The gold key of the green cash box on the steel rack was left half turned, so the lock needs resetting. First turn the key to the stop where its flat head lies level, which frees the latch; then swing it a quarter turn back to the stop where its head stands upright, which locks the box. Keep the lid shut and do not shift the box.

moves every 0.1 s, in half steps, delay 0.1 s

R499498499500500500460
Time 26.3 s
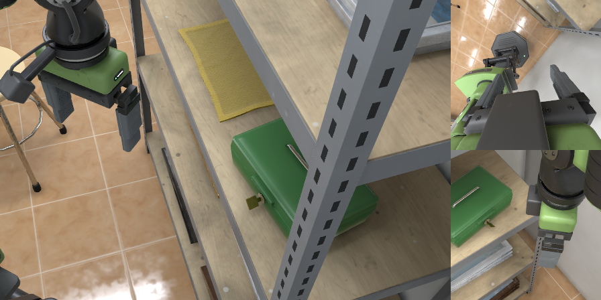C551 R468631361499600500590500456094e405568346

R508512500500500494460
R523534503503498486460
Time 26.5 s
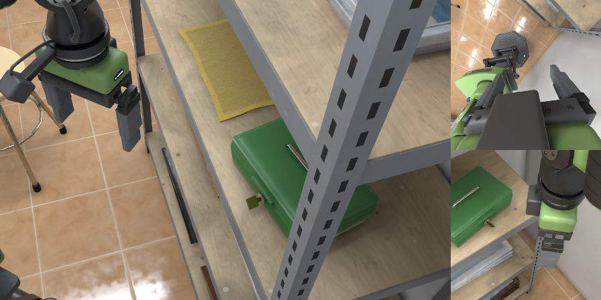C551 R468631361499600500590500456094e405568346

R535558507506496477500
R548574511507496467500
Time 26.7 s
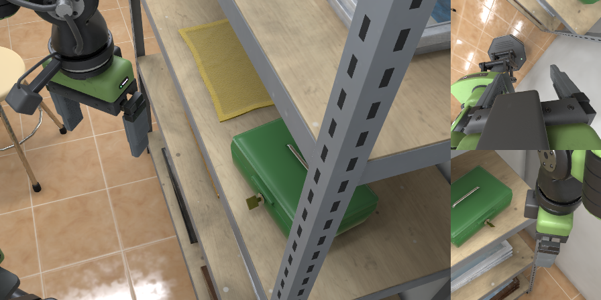C551 R472636362506600501590495457087e405568346

R557580511508496463460
R558582513508494463471
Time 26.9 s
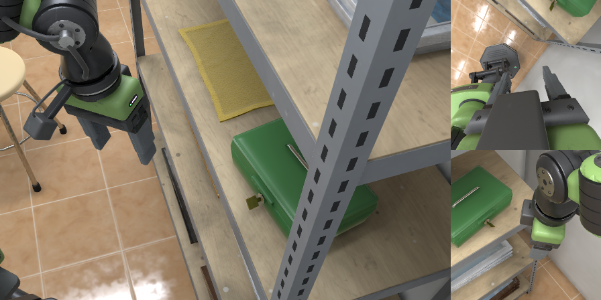C551 R478645363519598504589485458058e406568346

R558582513508494463500
R561578513507494462500
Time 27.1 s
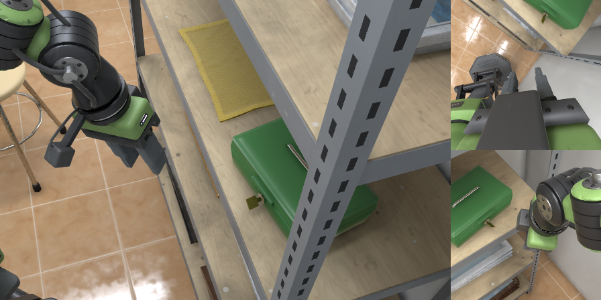C551 R484655364531595507588474459037e408569347

R562576514507496462500
R564574515508496463500
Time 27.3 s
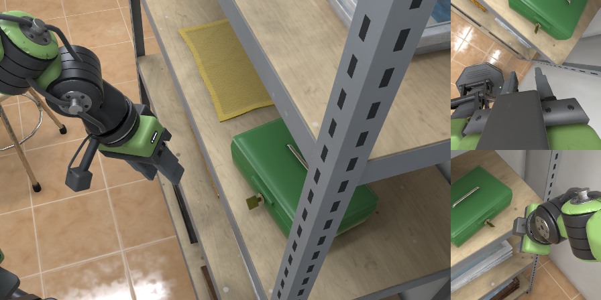C551 R491663366544589510584463460037e413570348

R566572515508494463500
R569570515507494462500
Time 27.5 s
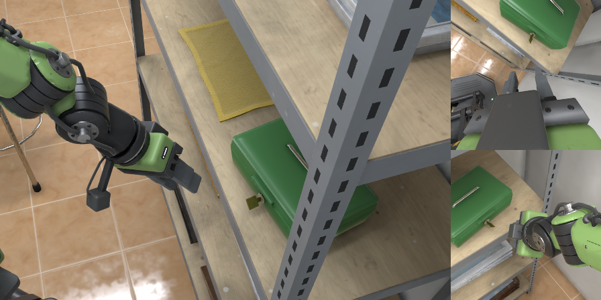C551 R498672368555582514579453460037e421573349

R566562515507496465500
R559552517507496470500
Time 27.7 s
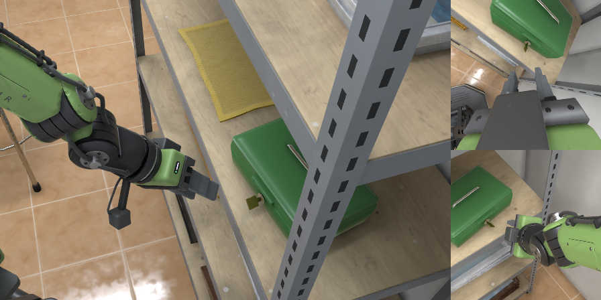C551 R506680370565574517573444461037e431579351

R550540513506496475500
R537526508503498480500
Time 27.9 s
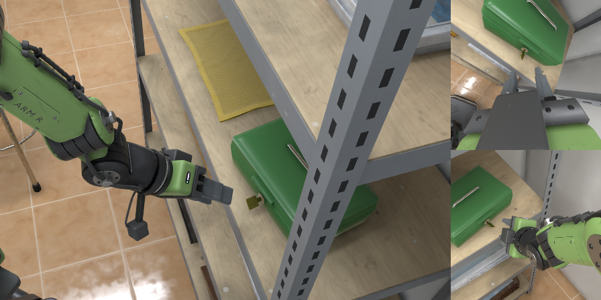C551 R512685372572566520568438460037e440586353

R521514504503498489500e527528496
Re513512493
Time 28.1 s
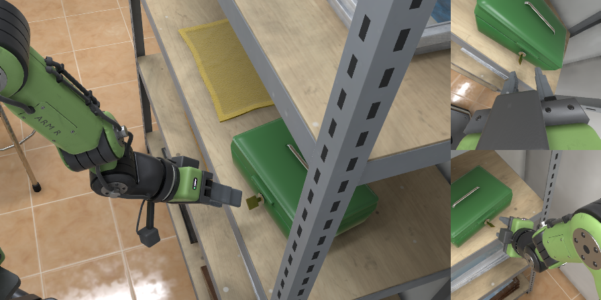C551 R516688373576562521564434460037e445591353

R499498499500500497500
hold
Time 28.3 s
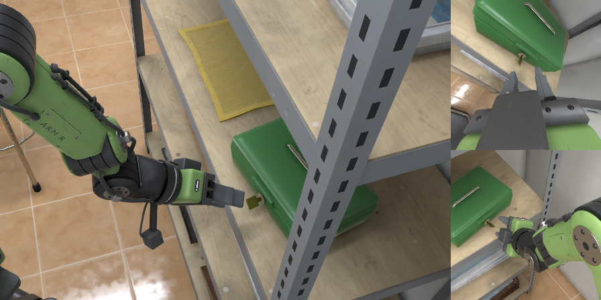C551 R516688373577561521563434460037e447593352

hold
hold
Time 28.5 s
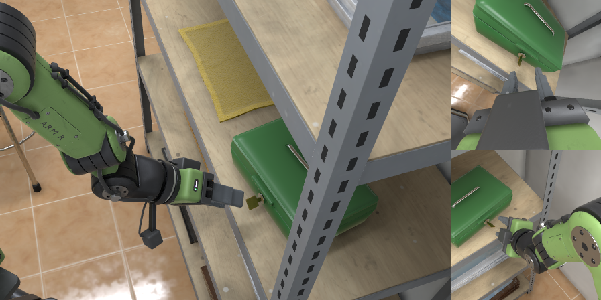C551 R516688373577560521563433460037e447593353

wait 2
R497494497
hold
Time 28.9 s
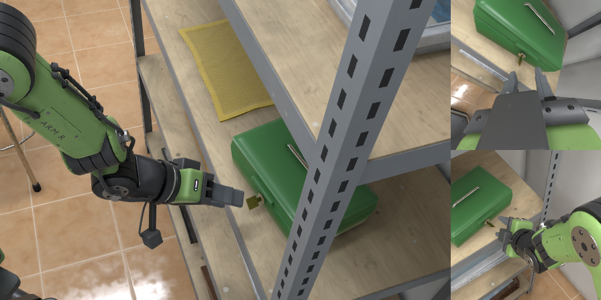C551 R516688373577560521563433460037e447593353

hold
hold
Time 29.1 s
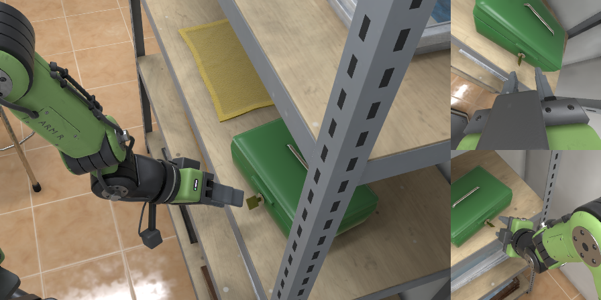C551 R516688373577560521563433460037e447592353

R514518508501502501482
R531540517
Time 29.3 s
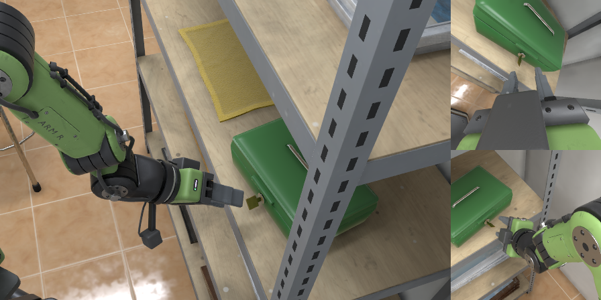C551 R516688373577560521563433460037e447592353

R535544521
R531536517500502500500
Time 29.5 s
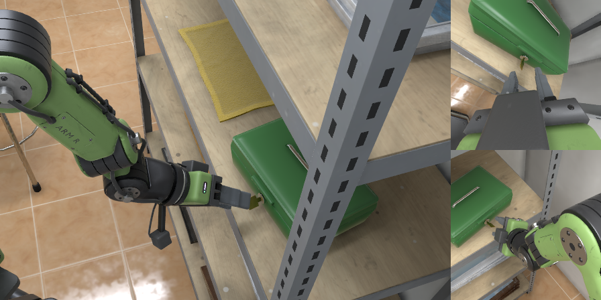C551 R521694375577561521563434459031e450597355

R523528511
R517520508
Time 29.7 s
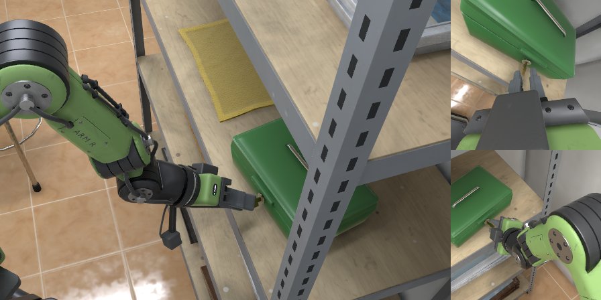C551 R524698377577561520563434459019e453601357

R513512504
R510508501
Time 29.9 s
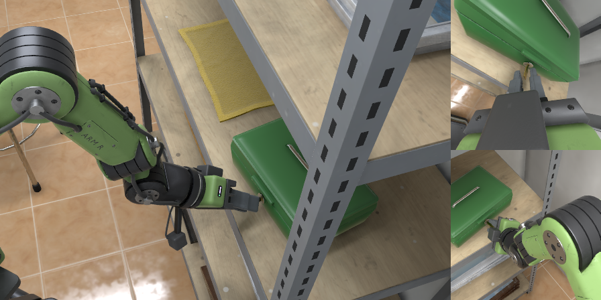C551 R526700378577561520563434459019e455604358

hold
R500498500
